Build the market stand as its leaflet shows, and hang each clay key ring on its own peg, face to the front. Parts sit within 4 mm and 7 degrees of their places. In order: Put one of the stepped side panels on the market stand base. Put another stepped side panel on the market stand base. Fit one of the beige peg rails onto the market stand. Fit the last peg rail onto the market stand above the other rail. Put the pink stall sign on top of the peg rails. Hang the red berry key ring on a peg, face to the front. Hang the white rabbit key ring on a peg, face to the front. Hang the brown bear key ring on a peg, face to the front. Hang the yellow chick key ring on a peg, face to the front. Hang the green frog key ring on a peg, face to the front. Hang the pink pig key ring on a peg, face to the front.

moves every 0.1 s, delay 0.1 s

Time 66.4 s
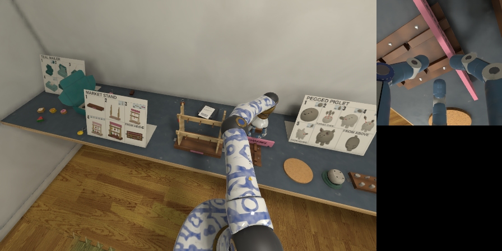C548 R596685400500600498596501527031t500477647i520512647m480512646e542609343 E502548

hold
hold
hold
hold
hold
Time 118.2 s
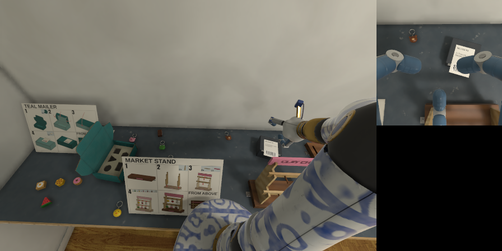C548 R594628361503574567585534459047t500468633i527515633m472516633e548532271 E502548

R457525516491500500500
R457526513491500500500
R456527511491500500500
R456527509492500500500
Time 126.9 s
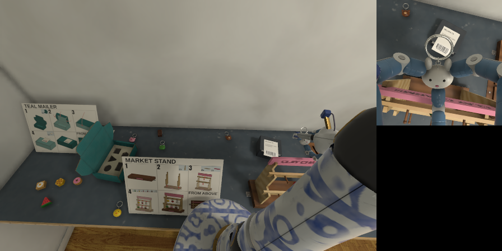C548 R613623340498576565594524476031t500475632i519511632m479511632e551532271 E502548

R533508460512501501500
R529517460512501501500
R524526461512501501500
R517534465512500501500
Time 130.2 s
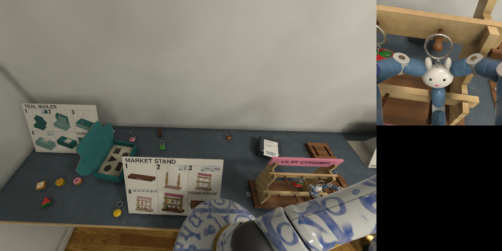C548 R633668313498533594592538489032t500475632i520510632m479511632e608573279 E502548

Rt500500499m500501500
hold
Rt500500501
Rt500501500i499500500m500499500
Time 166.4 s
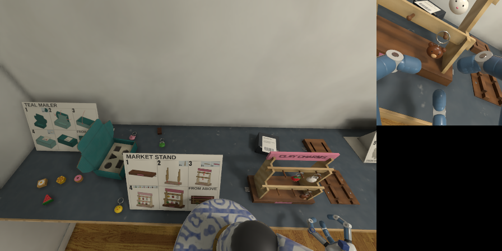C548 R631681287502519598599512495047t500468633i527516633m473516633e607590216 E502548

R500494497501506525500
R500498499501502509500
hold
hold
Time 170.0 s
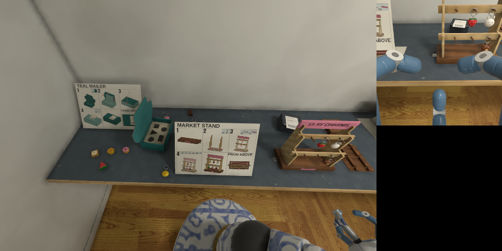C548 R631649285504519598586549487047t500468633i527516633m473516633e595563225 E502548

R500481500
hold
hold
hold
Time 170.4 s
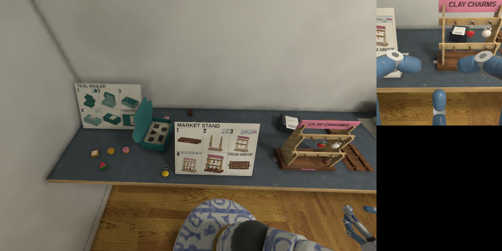C548 R631640285504519598586549487047t500468633i527516633m473516633e590556228 E502548

hold
R499500502500499500500
R498500506499498501500
R496501510498496503500
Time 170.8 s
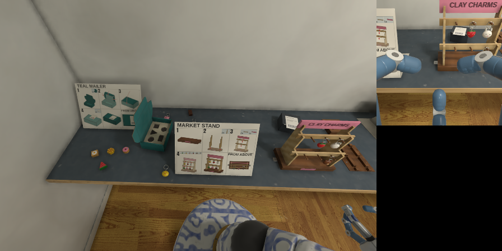C548 R631640286503518598586549488047t500468633i527516633m473516633e590557228 E502548

R493502515497493504500
R490502521496491505500
R488502526495490506500
R484502530494488507500
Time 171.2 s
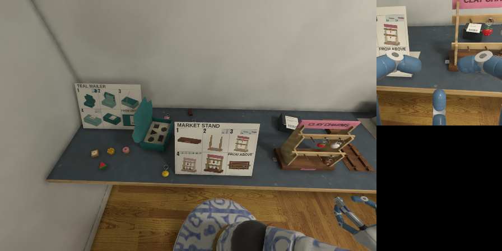C548 R627641294490523597584555495047t500468633i527516633m473516633e592556233 E502548

R480503533492486507500e505494530
R477503535490485507500e504493536
R473504537488484508500e501494537
R469504538487482508500e499494538
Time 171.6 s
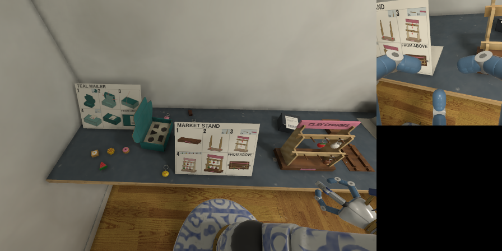C548 R617643309467533588577564505047t500468633i527516633m473516633e594554245 E502548

R465504538485482506500e496493540
R462503538484482505500e491492542
R458503537483481504500e487493543
R455503535481481501500e482492542
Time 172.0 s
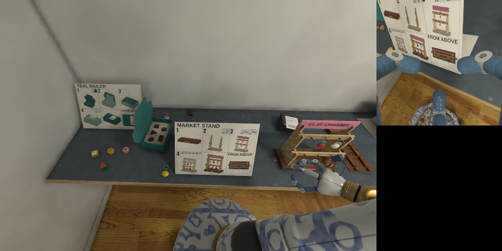C548 R602645323444545570569572509047t500468633i527516633m473516633e592551263 E502548

R453503532480482499500e478491541
R451502529481482496500e474492539
R450501527482483494500e469492536
R448500525482484492500e465492532
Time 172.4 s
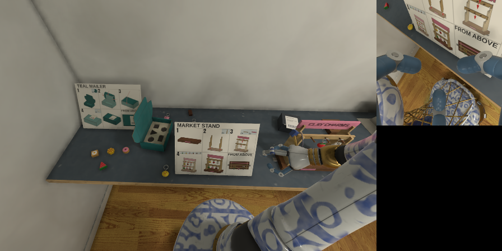C548 R578647338429563531568573506047t500468633i527516633m473516633e583547281 E502548

R446499522484484489500e462492527
R445497519486485487500e460492522
R445496517488487485500e459492518
R445495515491487484500e458493513
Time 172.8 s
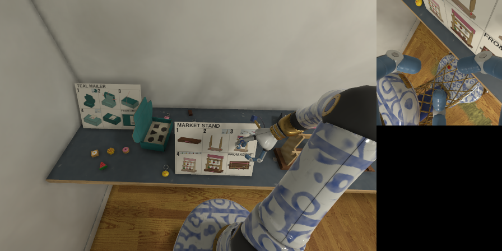C548 R558647346436577501577564506047t500468633i527516633m473516633e567544294 E502548

R444494512494488484500e459493507
R444492509496490485500e461494502
R444491506499491485500e463494498
R444490504502491486500e465494494
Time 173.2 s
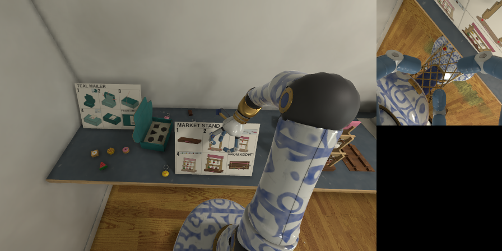C548 R530644352461590481589542516047t500468633i527516633m473516633e548541297 E502548

R444488501504492487500e468494491
R446488498505493488500e471495488
R448488495506493490500e475495487
R450488492507494492500e479495486
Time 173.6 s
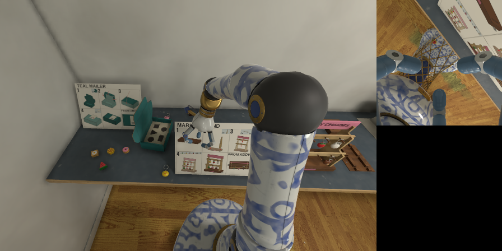C548 R506639352482597483593522529047t500468633i527516633m473516633e534538294 E502548

R453487491508495494500e482496484
R457488489507495496500e485497485
R460488488507496497500e487497486
R465489488507497498500e490497487
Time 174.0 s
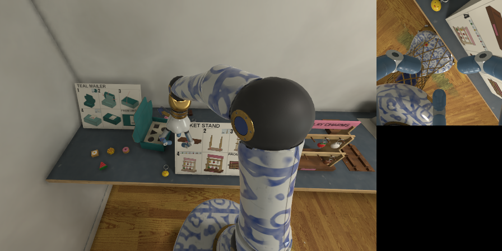C548 R486634348492599493592510539047t500468633i527516633m473516633e526537288 E502548

R470490488506497499500e492498489
R475491489505497499500
R479493491504498500500
R484495493503498500500
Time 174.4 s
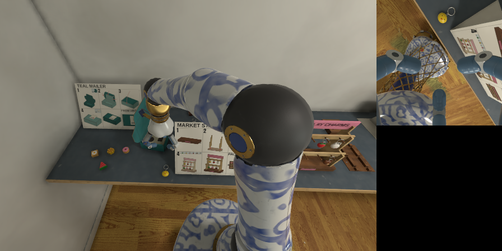C548 R473630343494600502590504543047t500468633i527516633m473516633e522536282 E502548

R490496495
R495498497
hold
hold
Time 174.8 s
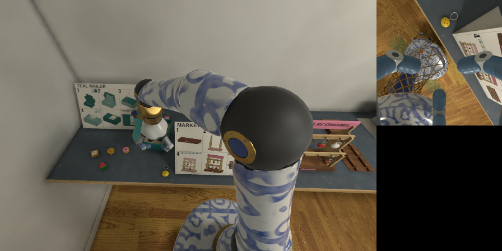C548 R469629341495600503590503544047t500468633i527516633m473516633e521535281 E502548

R501516504
R500533507
R500542509
R501546509501500501500
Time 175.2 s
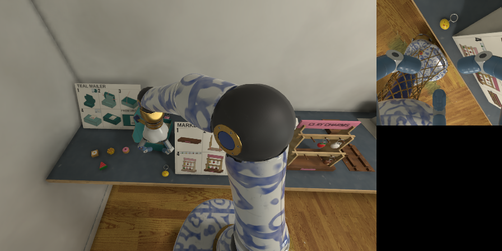C548 R469638344495600503590503544047t500468633i527516633m473516633e519537284 E502548

R501547509
R500547510
R500547510
R501547510
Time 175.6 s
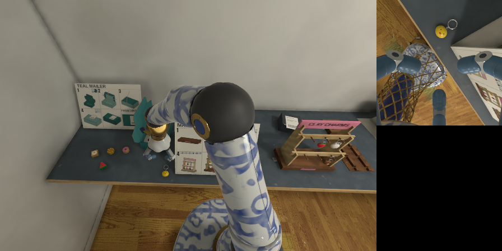C548 R469660348494600503589504545047t500468633i527516633m473516633e512543295 E502548

R501547510
R500546510
R500542508
R500537507
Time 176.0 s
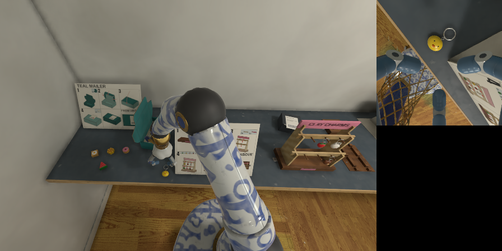C548 R469680352494600503589503544047t500468633i527516633m473516633e505554307 E502548

R500531507
R500525505
R501514502
hold
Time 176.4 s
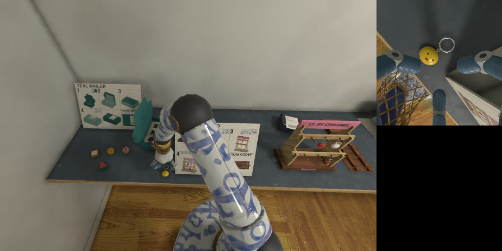C548 R469693354494600504589503545047t500468633i527516633m473516633e501563314 E502548

hold
hold
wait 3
R499499500
hold
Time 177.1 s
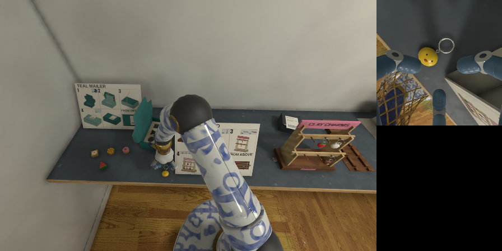C548 R469693355494600504589503545047t500468633i527516633m473516633e501564314 E502548

hold
hold
R499503496499499496500t500505500i495497500m505497500
R498506491498498491500t500510500i490495500m510494500
R497508490498498490500t500510500i489494500m510494500
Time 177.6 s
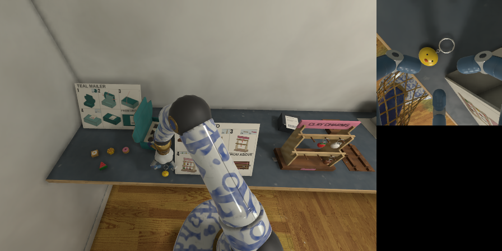C548 R469694354496600503589502545046t500469633i527515633m474515633e499564314 E502548

R498510491498498491500t500505500i495498500m504497500
R499511493498498493500t500503500i496497500m504498500
R499512495499498495500t500502500
R500513498t500503500
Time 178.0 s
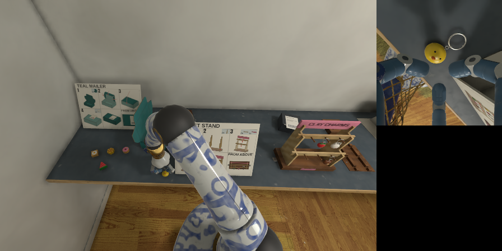C548 R468697350508600501587492548027t500478633i518511633m482510633e490569311 E502548

R500514500500500499500t500500499i497499498m503498498
R500513500t500506496i490495494m510494494
R500512500t500501499i498499499m502499499
R500507500t500505498i494496497m506497497
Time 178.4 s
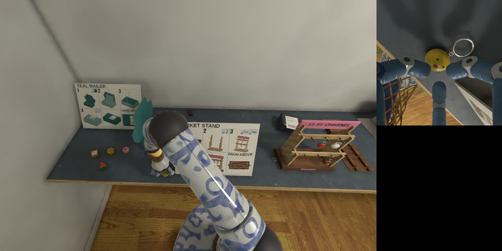C548 R468704349512599500587489549018t500481631i514508631m486508631e487574312 E502548

Rt500499502i505503503m495503503
Rt500499502
Ri505503503
R500500500
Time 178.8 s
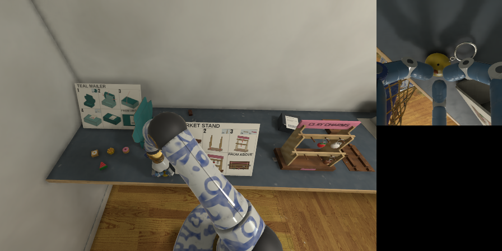C548 R468706349512599500587489549016t500483632i513508631m487508631e487575313 E502548

R500501500
R500503500
R500504500
R500504500
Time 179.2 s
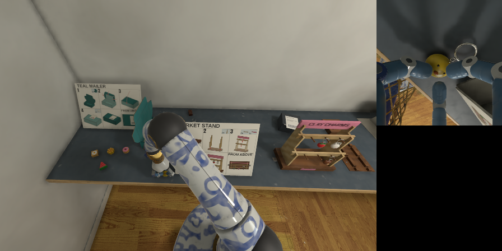C548 R468707349512599500587489549020t500482633i515509633m485509632e486576313 E502548

R500503499
R500504499
R501505500
R500499500t500498502
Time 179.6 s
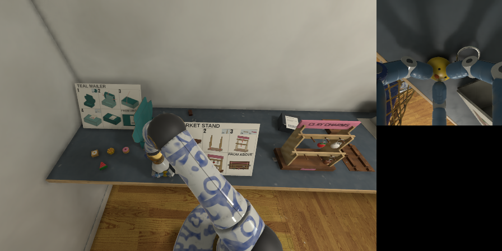C548 R468708349512599500587490549019t500483631i515509632m485509632e486577313 E502548

Rt500498503
Rt500498502
hold
hold
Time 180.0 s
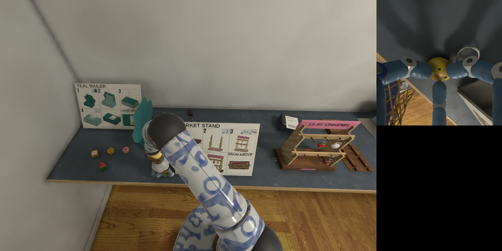C548 R468708349512599500587490549020t500482632i516509633m485509632e486577313 E502548

hold
R501501500
R500501500
R496501501
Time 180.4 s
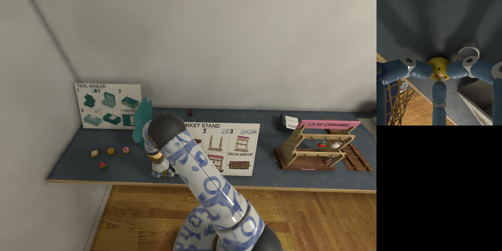C548 R468708349512599500587490549020t500482632i516509633m485509632e486577313 E502548

R490501503
R486500505
R485500504t500501499
R487500504
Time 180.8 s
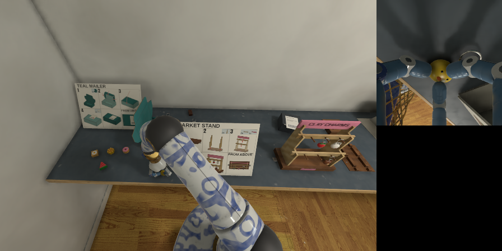C548 R464708351512599500587489549021t500481633i516509633m485509632e484579313 E502548

R490500503
R494500502
hold
hold
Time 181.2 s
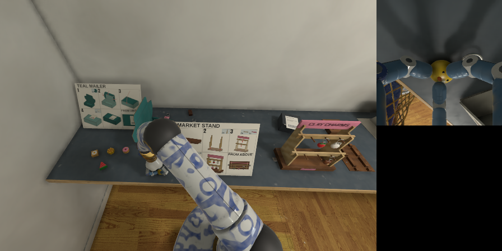C548 R460708352512599500587489549020t500482632i516509633m485509632e483581313 E502548

Rm500500501
R500498500t500497500i503501500m497502501
R500490500t500491500i507504500m491505501
R501481501500501500500t500487501i512507500m487507500
R501477502500506501500t500489500m490505499
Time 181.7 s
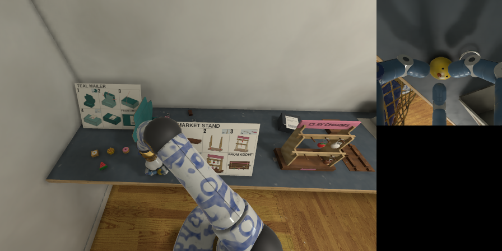C548 R460706352512599500587489549026t500479632i518510633m482511633e483579312 E502548

R500478504500512501500t500494501
R500485505500515501500t500498500m498501500
R500493506500517501500
R501497506500518501500
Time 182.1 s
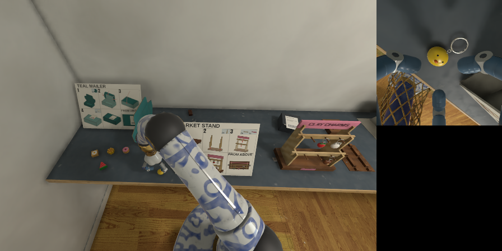C548 R460697354510599498594491532048t500468633i528516633m472516632e486574311 E502548

R501497506500517501500
R500497506500517501500
R500497506500517501500
R501497505500517501500
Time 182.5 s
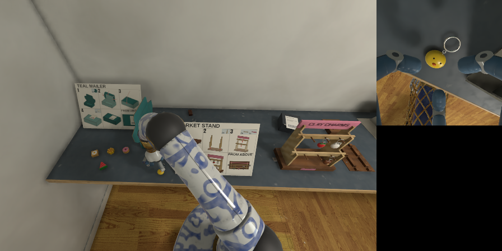C548 R460696356507600496600493505048t500468633i528516633m472516633e486574311 E502548

R501497505500517501500
R500497506500517502500
R500497506500517502500
R501497506500517501500
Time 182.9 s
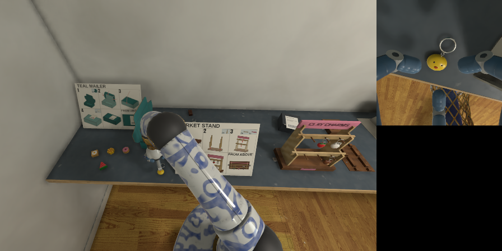C548 R460695359504600494598495479048t500468633i528516633m472516633e486574312 E502548

R501497505500517501500
R500497505501517501500
R500497505501516501500
R501498503500510501500
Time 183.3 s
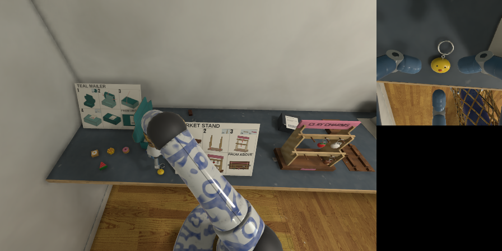C548 R460693361501600495589497454048t500468633i528516633m472516633e486574312 E502548

hold
R500500500
hold
R500502498500501500500
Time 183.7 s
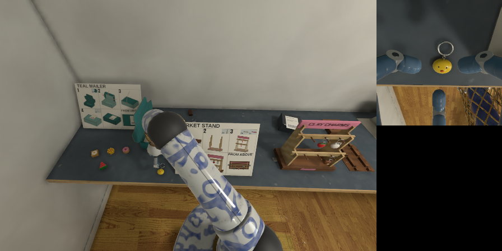C548 R460693362500600495586498449048t500468633i528516633m472516633e487574312 E502548

R501510490499504500500
R502520482497508500500
R502525480497509500500
R502526482497508500500
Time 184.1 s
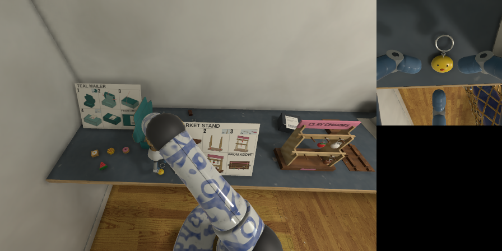C548 R460699356499600492581496442048t500468633i528516633m472516633e485576312 E502548

R501525488498506500500
R501520496
R500511499
hold
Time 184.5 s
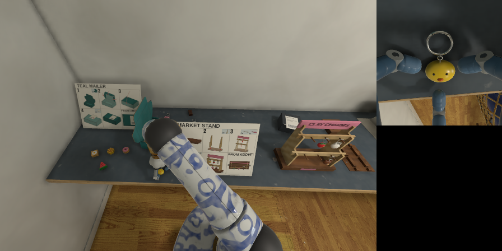C548 R461709352499599490577494436048t500468633i528516633m472516633e483581314 E502548

hold
hold
R501502500t500504500i496497500m504498500
R502505499
Ri495497500m505498500
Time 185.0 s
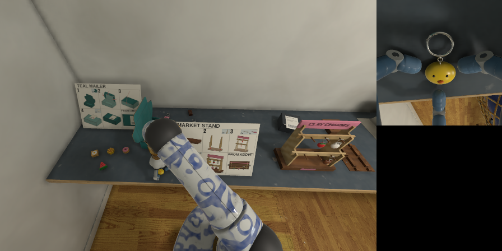C548 R461710352498599490577495436047t500469633i527516633m473515633e483582314 E502548

Rt500505500i495498500m505498500
R500500500t500506500i496498500m505498500
Ri496498500m504497500
Ri496497500m504497500
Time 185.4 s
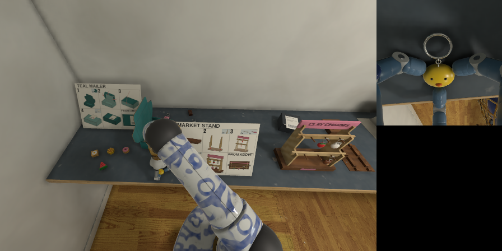C548 R461711352498599490577495436034t500475633i522513633m478513633e483583314 E502548

Rt500499499i499499499m501499499
Rt500500498i497498498m503498498
Rt500501498
hold
Rt500501500i498500499m502499499
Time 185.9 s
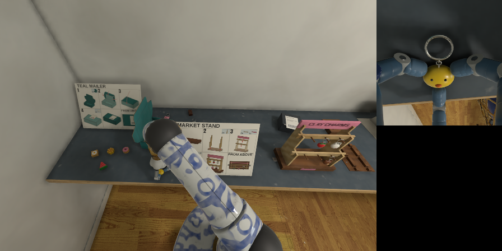C548 R461711352498599490577495436031t500476632i520511632m480511633e483583314 E502548

hold
Ri498499499
R500500500
R500501500
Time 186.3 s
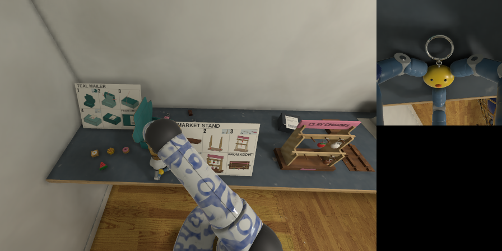C548 R461711352498599490577495436031t500476632i520511632m480511633e483583314 E502548

hold
hold
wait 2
R503489498501500500500m503499498e506488498
R508477494502500500500e509475492
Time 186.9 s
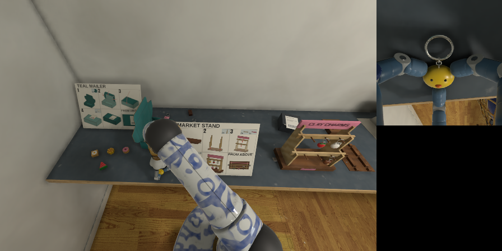C548 R461711352499599490577495436031t500476632i520511632m480511632e483583314 E502548

R517468488505499500500
R525465482508498499500m502499499
R530463481509498498500
R531461483510498498500
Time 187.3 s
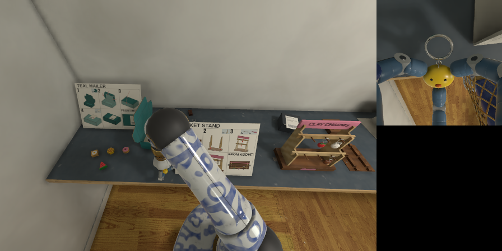C548 R470696346499600500578501438031t500476632i520511632m480511632e488567307 E502548

R529458490511498498500
R526455497511498498500
R523454506511498497500
R520454513511498497500t500502499i497498499m503498499
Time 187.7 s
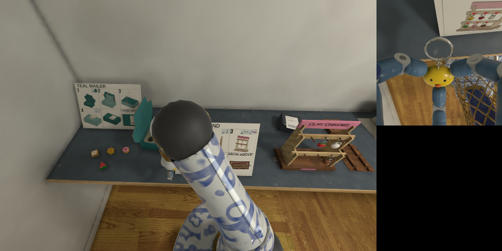C548 R482677344500599517580510441030t500476632i519511632m481511632e497549292 E502548

R516455519511498498500t500502499i497499499m503499499
R514457523510498498500t500502500i499500501m500500501
R509474516506499498500t500504501i497499501m503499501
R503491506t500504501
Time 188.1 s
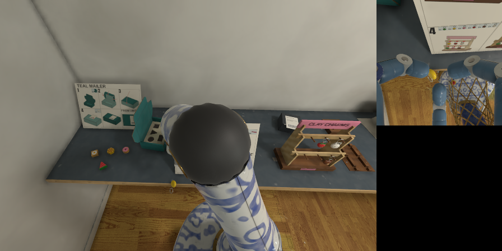C548 R489658352501595531582517445025t500478632i517510632m483510631e505540279 E502548

R500499502501500499500t500504501i496498501m503498501
Rt500504500i496498500m504498500
Rt500504500i496497500m504497500
Rt500504500i496497500m504497500
